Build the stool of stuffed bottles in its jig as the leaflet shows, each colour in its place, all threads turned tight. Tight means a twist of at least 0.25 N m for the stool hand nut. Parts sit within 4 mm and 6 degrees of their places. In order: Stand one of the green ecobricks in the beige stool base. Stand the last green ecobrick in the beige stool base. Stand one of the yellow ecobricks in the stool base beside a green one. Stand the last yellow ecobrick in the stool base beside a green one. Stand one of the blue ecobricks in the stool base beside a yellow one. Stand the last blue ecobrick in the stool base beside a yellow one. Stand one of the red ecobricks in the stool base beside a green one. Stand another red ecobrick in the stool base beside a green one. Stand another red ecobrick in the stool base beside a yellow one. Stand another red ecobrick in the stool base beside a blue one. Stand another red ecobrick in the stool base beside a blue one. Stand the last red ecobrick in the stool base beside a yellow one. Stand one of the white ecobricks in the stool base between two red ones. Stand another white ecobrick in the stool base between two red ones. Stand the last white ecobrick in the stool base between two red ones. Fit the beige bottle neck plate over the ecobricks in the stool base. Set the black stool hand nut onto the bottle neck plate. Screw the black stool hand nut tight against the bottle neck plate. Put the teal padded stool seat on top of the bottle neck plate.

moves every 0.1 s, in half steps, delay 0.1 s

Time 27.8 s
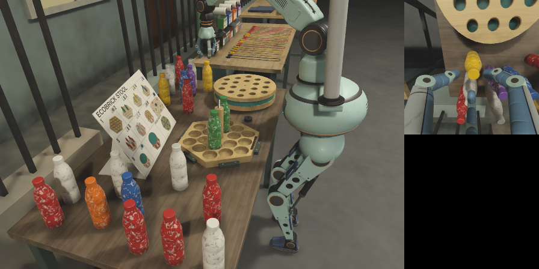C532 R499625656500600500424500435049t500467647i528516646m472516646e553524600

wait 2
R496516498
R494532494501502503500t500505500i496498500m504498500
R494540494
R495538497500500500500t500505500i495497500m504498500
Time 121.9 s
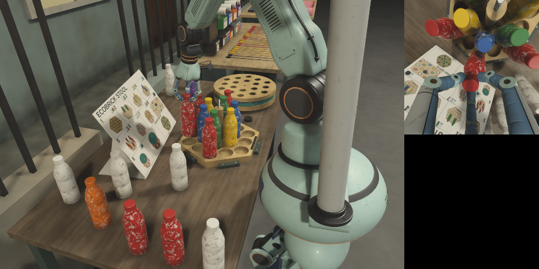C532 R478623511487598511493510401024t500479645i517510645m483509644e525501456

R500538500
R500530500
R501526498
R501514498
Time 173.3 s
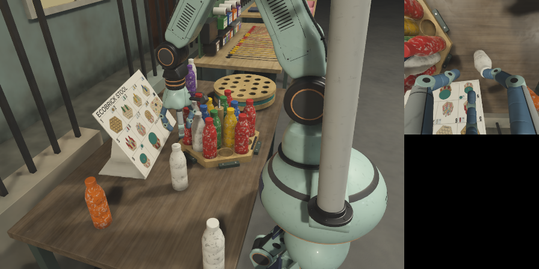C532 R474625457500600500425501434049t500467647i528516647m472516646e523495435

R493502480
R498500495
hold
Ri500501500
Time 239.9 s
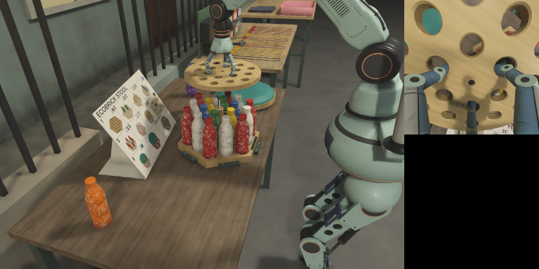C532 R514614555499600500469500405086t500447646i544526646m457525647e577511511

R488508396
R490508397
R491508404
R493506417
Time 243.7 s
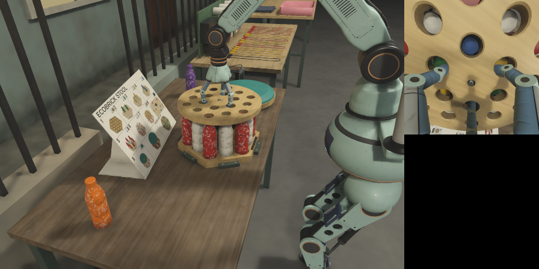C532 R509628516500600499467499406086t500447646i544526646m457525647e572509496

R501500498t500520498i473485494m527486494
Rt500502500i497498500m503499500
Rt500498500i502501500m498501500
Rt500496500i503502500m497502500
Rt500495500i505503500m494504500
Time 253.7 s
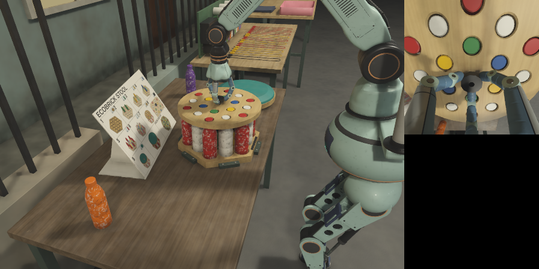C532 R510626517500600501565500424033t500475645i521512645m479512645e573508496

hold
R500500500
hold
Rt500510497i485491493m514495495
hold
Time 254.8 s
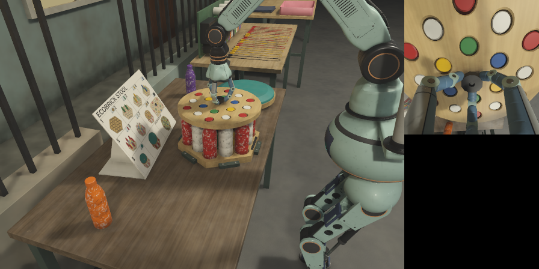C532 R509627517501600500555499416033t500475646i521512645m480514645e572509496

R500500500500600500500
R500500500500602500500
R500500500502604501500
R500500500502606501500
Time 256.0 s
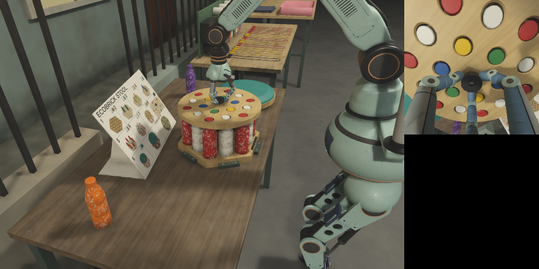C532 R510627517500600500401500515033t500475646i521511645m480513645e572509496

R497500501501604503500
R500500500500604500500
R499502502500604500500
R499502502500604500500
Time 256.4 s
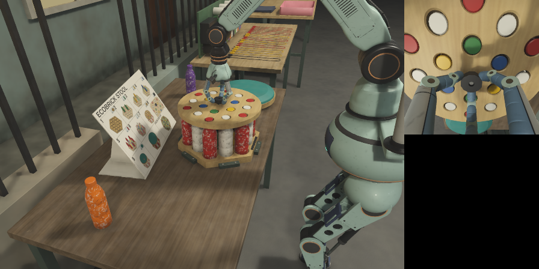C532 R510627517500600500441500580033t500475646i521511645m479512645e572509496

R500500500502604501500
R498500499502604501500
R497500501500604500500
R499500502500604500500
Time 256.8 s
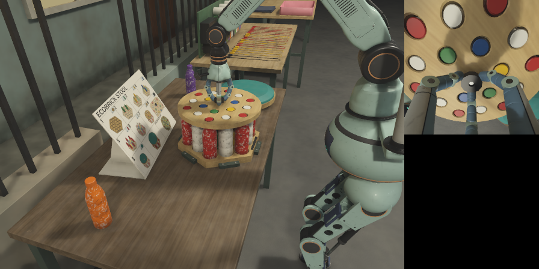C532 R510627517500600500516500599033t500475646i520512645m479512645e572509496

R499500502502604501500
R500502500502602501500
R500500500502602501500
R499500502500602500500
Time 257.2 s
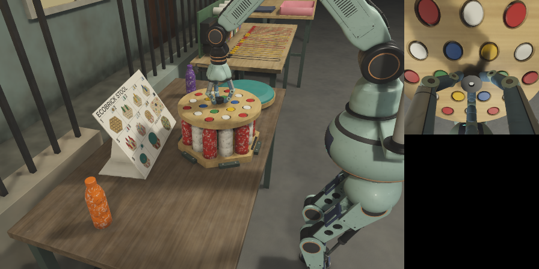C532 R510627517500600500581500559033t500475646i520512645m479512645e572509496

R499502502500588500500
R500502500500566500500t500508497i488494494m510494496
R500500500500534500500t500502499i496498498m504498499
R500500500500504500500t500499500i501500500m499500500
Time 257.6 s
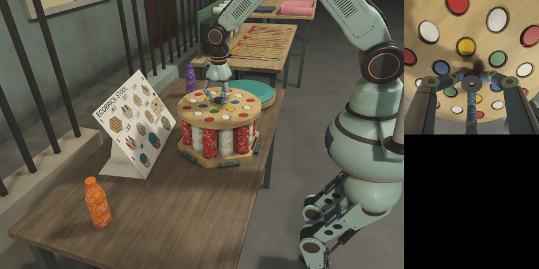C532 R510627517500600500600500498033t500475646i520512646m479512645e572509496

R500502500500482500500t500497500i503501500m497502500
R500502500500464500500t500495500i504502500m496502500
R499500502500436500500t500496500
R500500500500410500500
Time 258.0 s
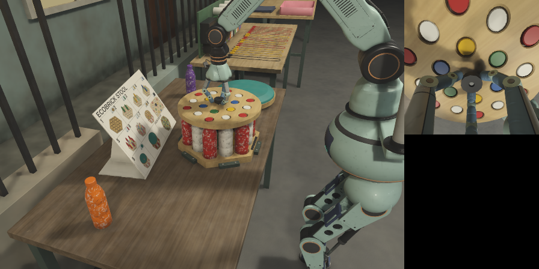C532 R510627517500600500600500508039t500472646i523513646m476514646e572509496

R500500500500398500500t500499500i502501500m499501500
R500500500500398500500t500499500i502501500
R500500500500398500500i502501501m499501501
R500500500500396500500i502501501
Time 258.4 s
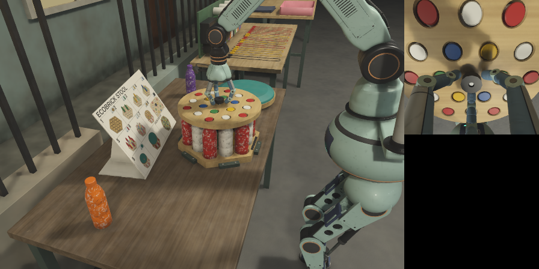C532 R509627517500600500569500572044t500469646i526515646m474515646e572509496

R500500500500396500500m499501501
R500500500500396500500
R500500500501398498500
R500500500501398498500
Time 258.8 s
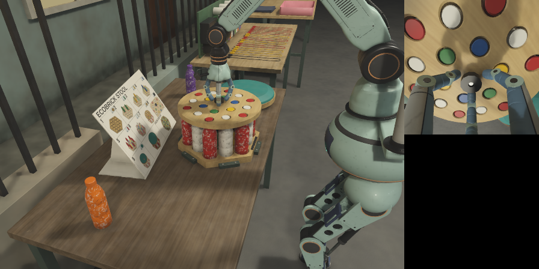C532 R509627517499600500497500600047t500469646i527516647m473516647e572509496

R500500500498396499500
R500500500498398499500
R500500500500396500500
R500500500500398500500
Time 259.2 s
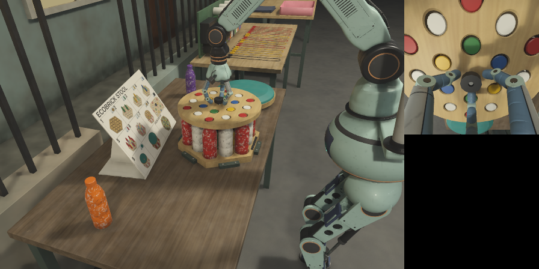C532 R509627517500600500427500568047t500469646i527516647m473516647e572509496

R500500500500396500500
R500500500500398500500
R500500500501398498500
R500500500501396498500
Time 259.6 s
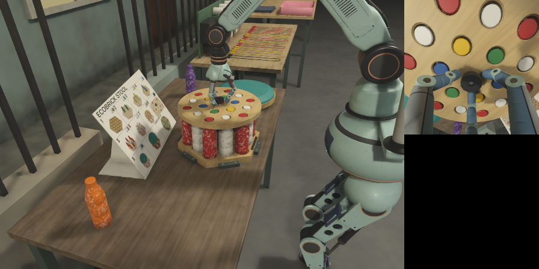C532 R509627517499600500400499497047t500469646i527516647m473516647e572509496

R500500500500396500500
R500500500500396500500
R500500500500396500500
R500500500501398498500
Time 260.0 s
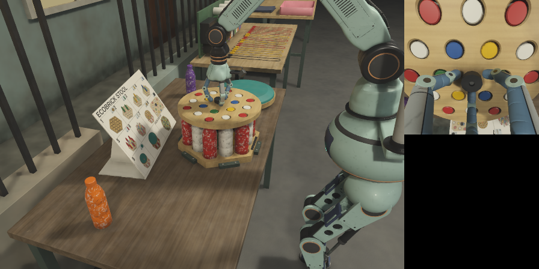C532 R509627517500600500432500427047t500469646i527516647m473516647e572509496

R500500500501398498500
R500500500500396500500
R500500500500396500500
R500500500500398500500t500504501i496498500m505497500
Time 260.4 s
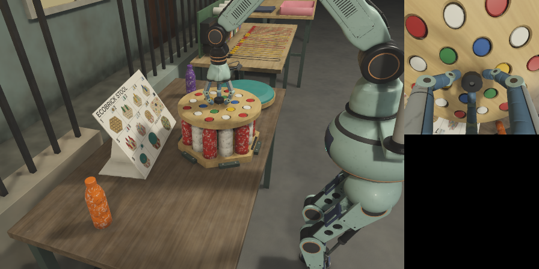C532 R509627517500600500504500400047t500469646i527516647m473516647e572509496

R500500500500396500500
R500500500501400498500t500504500i496497500
R500500500501426498500t500506500i496497500m505497500
R500500500500454500500t500506500i496497500m501500500
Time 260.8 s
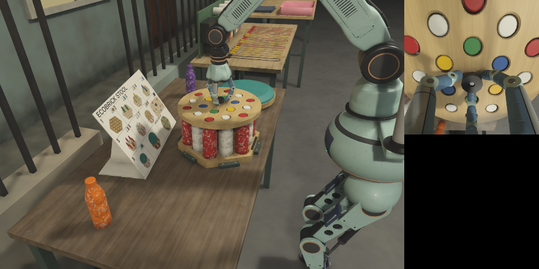C532 R509627517500600500573500431039t500472647i524514647m477514647e572509496

R500500500500476500500i495498500
Rt500502499i497498499m505498498
Rt500507497i492494496m512493496
Rt500510496i488491494m515491494
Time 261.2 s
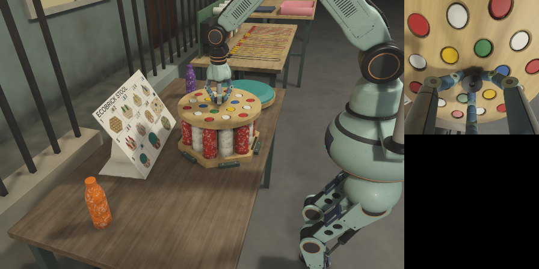C532 R509627517501600500586500449034t500476647i522513647m477513647e572509496

R500500500500502500500t500510496
R500498500499516502500m513492494
R502498501499534502500
R502498501499562502500i488493495m512492495
R502498501500588500500
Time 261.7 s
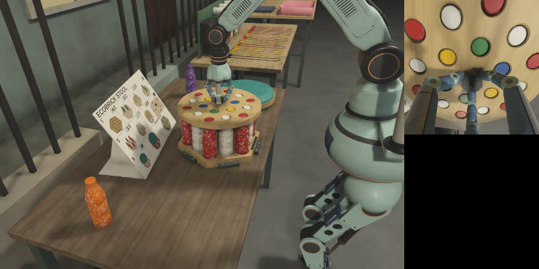C532 R510627517500600500579500438033t500476647i522512647m479513647e572509496

R502498501500602500500m511491495
R501498498500604500500t500511495i487492494m513490493
R501498498499602502500t500512495i485491493m515489492
R500498500499602502500t500514494i484491492m517489491
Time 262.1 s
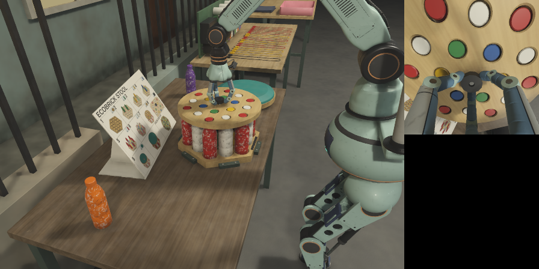C532 R510627517500600500519500402033t500476647i521512647m478512647e572509496

R502498501500604500500
R500498500500602500500m516489492
R501498498500602500500i485490492
R501498498500602500500
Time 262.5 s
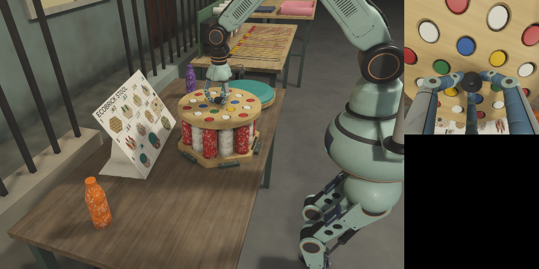C532 R510627517500600500444500417032t500476647i521512646m479512647e572509496

R500498500500602500500
R502498501500602500500
R503498499502604501500
R501498498502602501500
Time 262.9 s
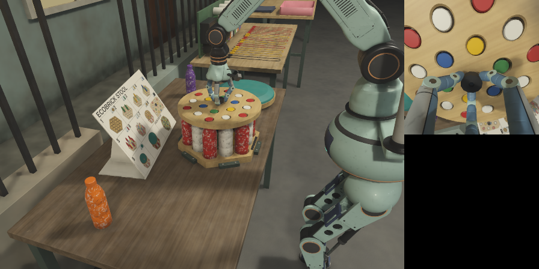C532 R510627517500600500402500480032t500476647i521512646m478512647e572509496

R501498498499602502500
R500498500499602502500m516488492
R500498500500602500500
R501498498500604500500
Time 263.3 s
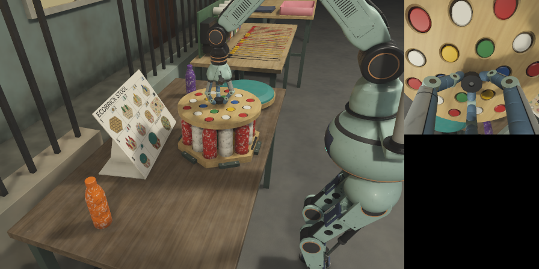C532 R510627517500600500416500554032t500476647i521512646m479512647e572509496

R501498498502604501500
R500498500502600501500
R500498500500602500500
R500498500499602502500
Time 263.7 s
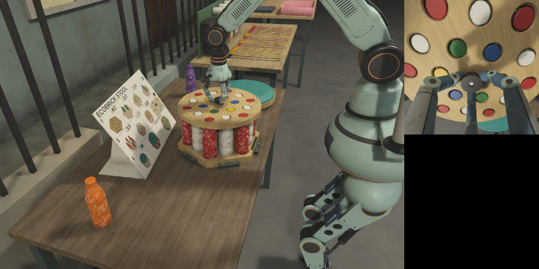C532 R510627517501600501478500598032t500476647i521512646m478512647e572509496

R501498498501604503500m515487492
R501498498502604501500
R500498500500602500500
R500498500500602500500
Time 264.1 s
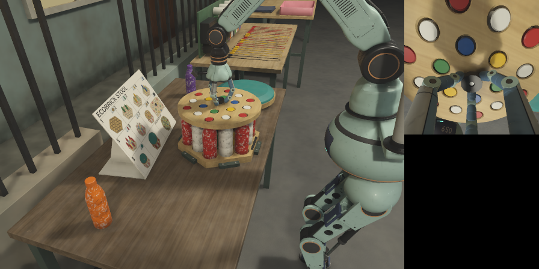C532 R510627517500600500553500585032t500476647i521512646m478512647e572509496

R500498500500602500500
R500498500500600500500
R500498500500586500500
R500498500500568500500t500511496i489492495m512490494
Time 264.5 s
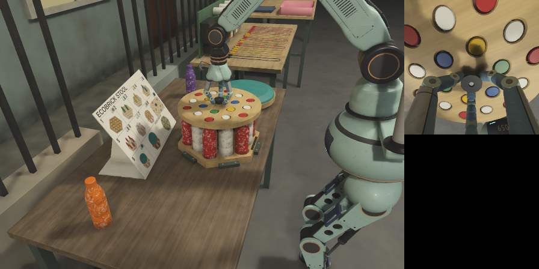C532 R510627517500600499597500524032t500476647i521512646m478512647e572509496

R500498500502536501500t500504499i496497499m504497499
R500498500502504501500t500499500i501501500m499501500
R500498500500480500500t500497500i503502500m497501500
R500500500498464499500t500495499i504502499m496502499
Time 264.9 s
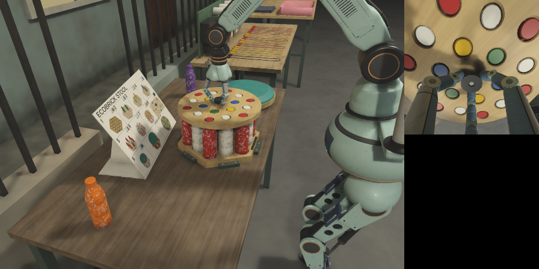C532 R510627517500600500600500495034t500475647i522513647m477513647e572509496

R500500500500436500500t500493499i507503499m494504499
R500500500500410500500i505502500m496503500
R501500498501398498500t500497500i503501500
R500502500501396498500
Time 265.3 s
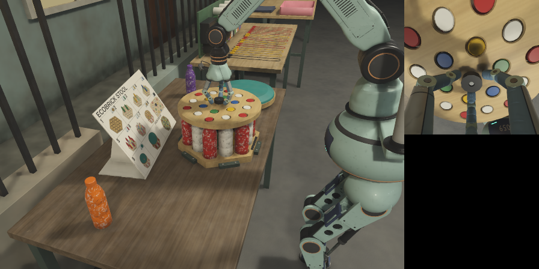C532 R510627517500600500592500540047t500468646i527516646m472516647e572509496

R500500500500396500500
R500500500498398499500
R500500500498398499500
R500500500500398500500
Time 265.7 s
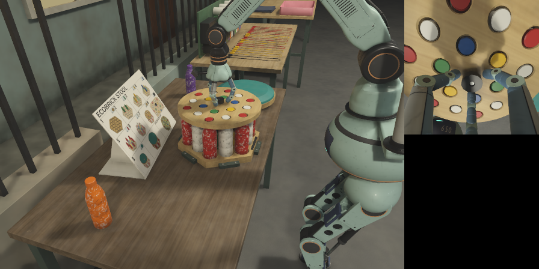C532 R510627516501600500536500593049t500468646i528516646m472516647e572509496

R500500500500396500500
R500500500500398500500
R500500500500398500500
R500500500500396500500
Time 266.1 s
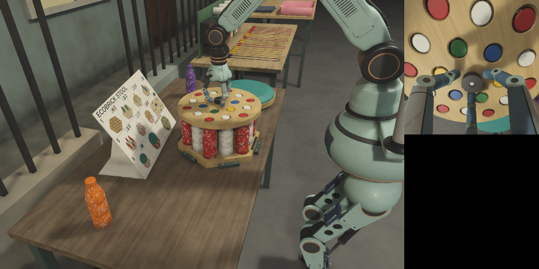C532 R510627516500600500459500591049t500468646i528516646m472516647e572509496

R500500500501396498500
R500500500501396498500
R500500500498398499500
R500500500498398499500
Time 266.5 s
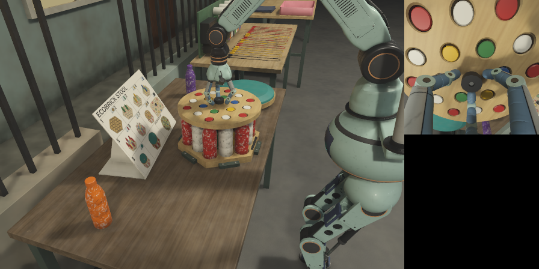C532 R510627516500600501406500535049t500468646i528516646m472516647e572509496

R502500501500396500500
R500500500500396500500
R500500500501396498500
R500500500501396498500
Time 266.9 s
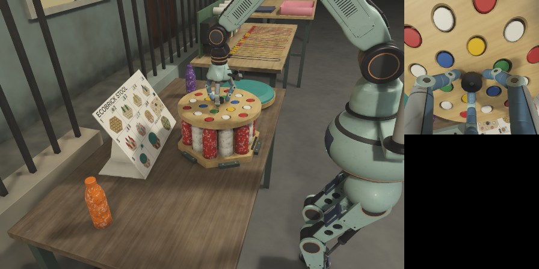C532 R510627516499600500409499459049t500468646i528516646m472516647e572509496

R500500500500398500500
R500500500500396500500
R500500500500396500500
R500500500500398500500
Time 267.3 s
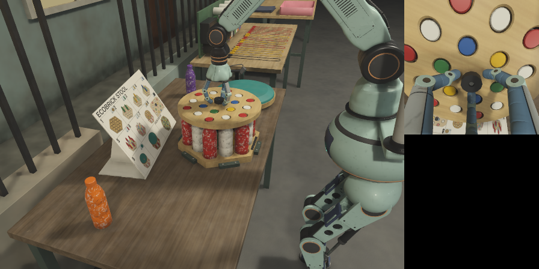C532 R510627517499600500465500406049t500468646i528516646m472516647e572509496

R500500500500396500500
R500500500500396500500t500504500i496498500m505497499
R500500500501396498500
R500500500501400498500t500504501m505497500
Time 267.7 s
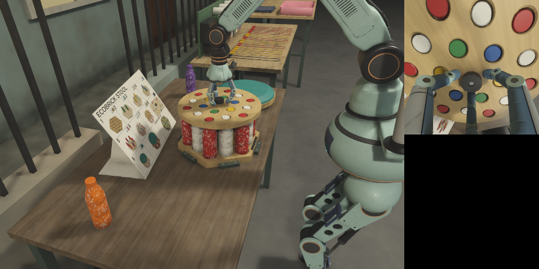C532 R510627516499600500541500409047t500468646i528516646m472516647e572509496

R500500500500426500500t500504500i496498500m504498500
R500500500500452500500t500505500m504498500
R500500500500476500500t500506500i496498501m504498500
Rt500501500i496498500m502499500
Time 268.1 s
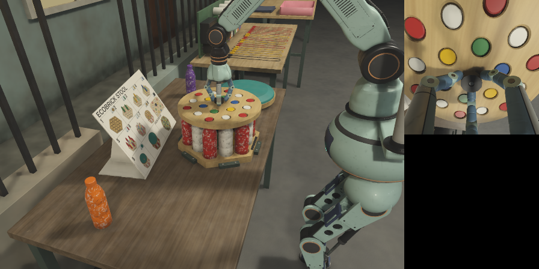C532 R510627517500600500584500446037t500473647i523513646m478513647e572509496

Rt500503499i497498499m504498499
Rt500508496i491495495m511494495
R500500500500504500500t500513494i485492492m516491492
R500500500500516500500t500514494i484491492m517491491
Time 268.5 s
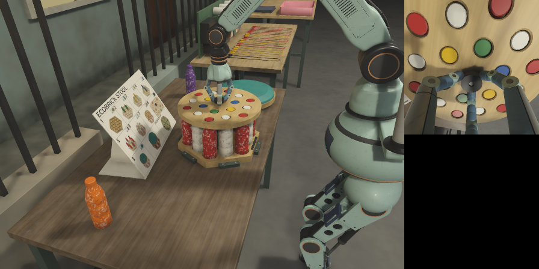C532 R510627517500600500586500448033t500475647i522512646m479512646e572509496

R500498500500534500500t500513495i485492493m516491492
R500498500500562500500
R500498500500588500500m515490492
R500498500500602500500i484493493
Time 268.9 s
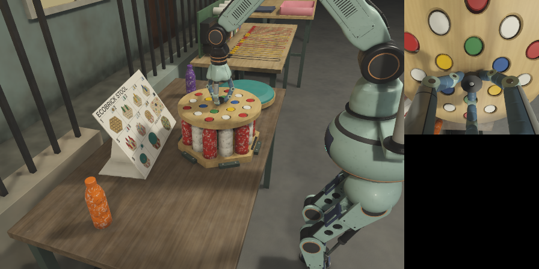C532 R510627517500600500562500422032t500476646i522511646m480512646e572509496

R500498500500604500500
R500498500500604500500
R500498500500602500500
R500498500502602501500
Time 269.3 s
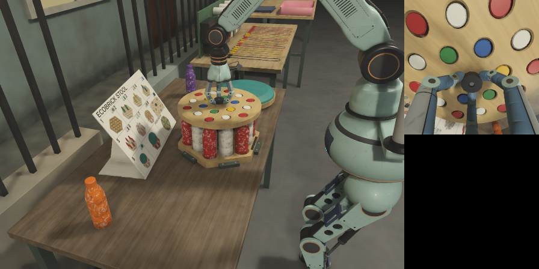C532 R510627517500600500489500401032t500476646i522512646m480512646e572509496

R500498500502604501500
R500498500500602500500
R500498500499602502500
R500498500499602502500i484494493m515489492
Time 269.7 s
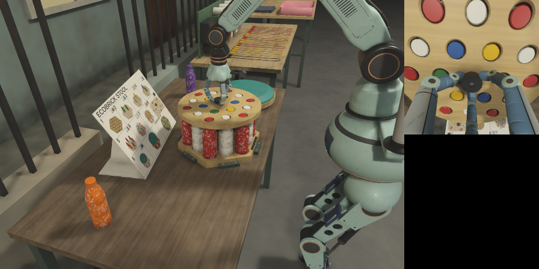C532 R510627517500600500422500437032t500476646i522512646m480512646e572509496

R500498500500602500500
R500498500500602500500
R500498500500602500500
R500498500500602500500
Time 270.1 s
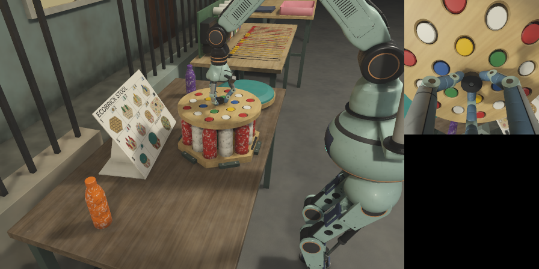C532 R510627517500600500400500509032t500476646i521512646m479512646e572509496

R500498500502604501500
R500498500502604501500
R500498500499604502500
R499498502499602502500
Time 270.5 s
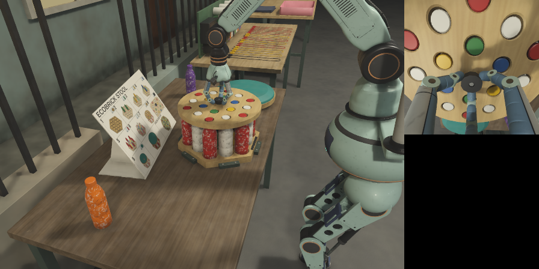C532 R510628516500600500436500577032t500476646i521512646m479512646e572509496

R500498500500604500500
R500498500500604500500
R500500500502602501500
R500498500502604501500
